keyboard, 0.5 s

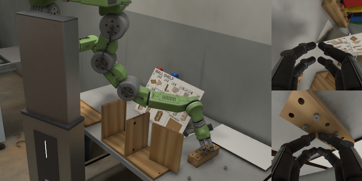R 400 840 1205, 42 91 -3, 6 0 100, 4, tips 18 -9 147, 18 11 147, -18 7 146, -18 -6 146. L -97 708 1841, 64 74 -20, 71 -67 -23, 3, tips 19 10 147, 18 -10 147, -18 -9 146, -18 10 147. Base. Camera 909, 2 41 91, 100 -5 0

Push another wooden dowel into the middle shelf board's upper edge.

R> d1 r32 x4
